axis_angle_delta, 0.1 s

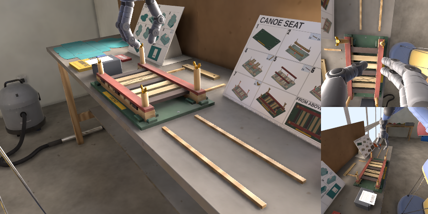R 624 -185 1066, -1 0 -100, -100 -1 1, 36, tips 0 -30 176, 15 28 178, -15 28 178. Base. Camera 256 -957 1244, 42 80 -43, 86 -50 -8

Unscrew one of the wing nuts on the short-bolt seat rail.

position: -0.2 -0.3 -0.4; gripper: 3.6; thumb: 0.0 -0.1 0.0; index: 0.0 0.0 0.0; middle: 0.0 0.0 0.0
base: 0.0 0.0 0.0
